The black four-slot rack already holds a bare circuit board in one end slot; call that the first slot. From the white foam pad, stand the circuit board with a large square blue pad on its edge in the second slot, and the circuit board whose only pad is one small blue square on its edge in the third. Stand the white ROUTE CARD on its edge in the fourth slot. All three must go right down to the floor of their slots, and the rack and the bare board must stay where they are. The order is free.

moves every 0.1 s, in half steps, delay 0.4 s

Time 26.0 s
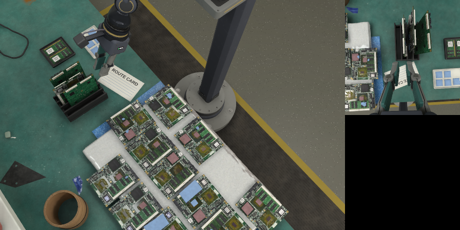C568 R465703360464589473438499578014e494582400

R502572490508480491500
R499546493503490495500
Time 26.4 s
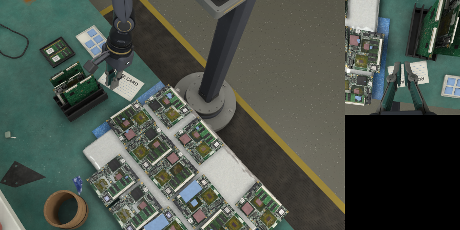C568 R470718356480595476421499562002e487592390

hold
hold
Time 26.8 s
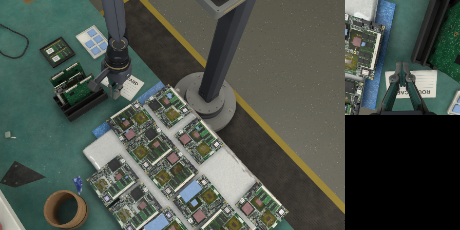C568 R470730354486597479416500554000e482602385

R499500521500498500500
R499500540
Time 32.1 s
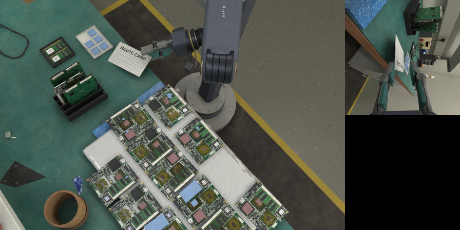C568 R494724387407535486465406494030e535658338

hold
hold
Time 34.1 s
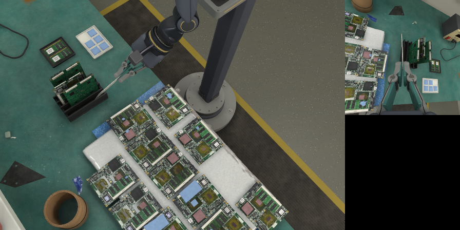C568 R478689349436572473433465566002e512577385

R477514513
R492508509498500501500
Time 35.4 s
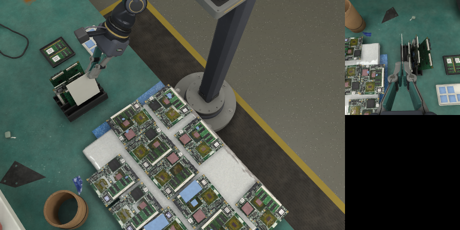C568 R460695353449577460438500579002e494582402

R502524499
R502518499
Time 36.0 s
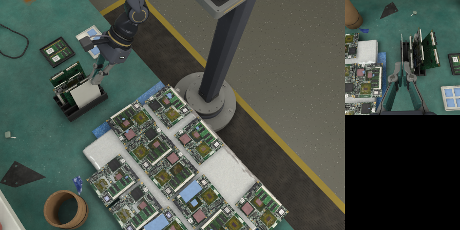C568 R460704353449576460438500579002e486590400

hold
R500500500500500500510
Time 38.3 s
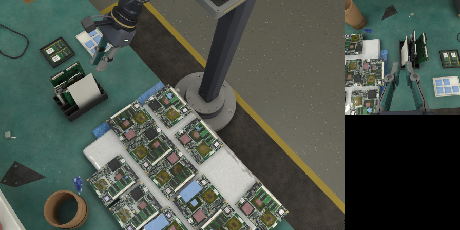C568 R466688358453580463438501579012e504574406

R502500499502500499538
R500500500500500500500
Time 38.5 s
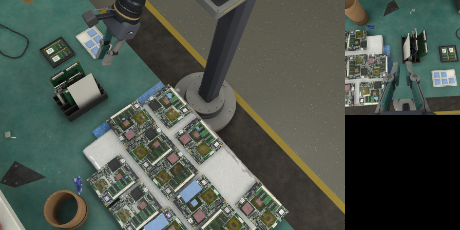C568 R469684358456583465438500579013e510571406

hold
hold
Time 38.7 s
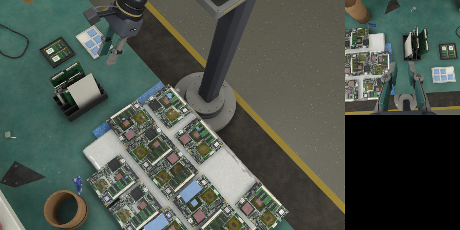C568 R471682358458584466439501579027e517568406

hold
hold
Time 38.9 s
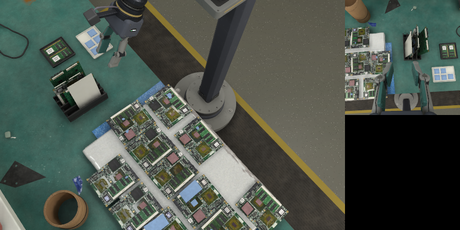C568 R471682358458584467438501579044e517568406

hold
hold
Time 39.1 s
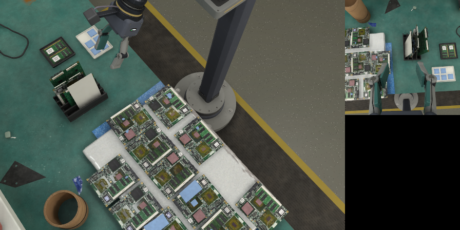C568 R471682358458584466438501579060e517568406

hold
hold
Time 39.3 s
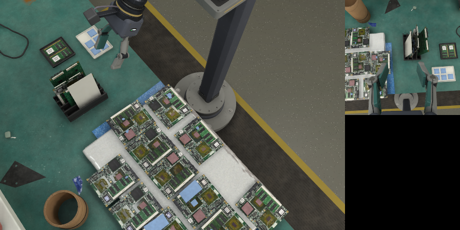C568 R471682358458584466438501579060e517568406

hold
hold
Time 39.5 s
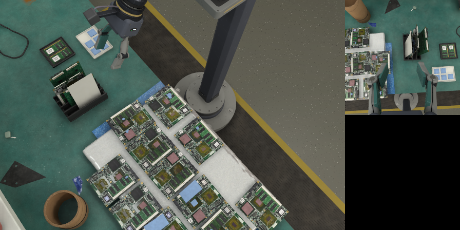C568 R471682358458584466438501579060e517568406

hold
hold
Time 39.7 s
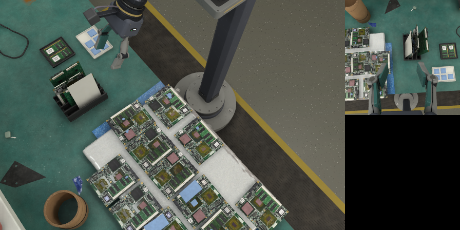C568 R471682358458584466438501579060e517568406

hold
hold
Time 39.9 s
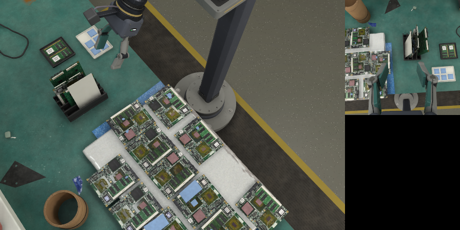C568 R471682358458584466438501579060e517568406

done
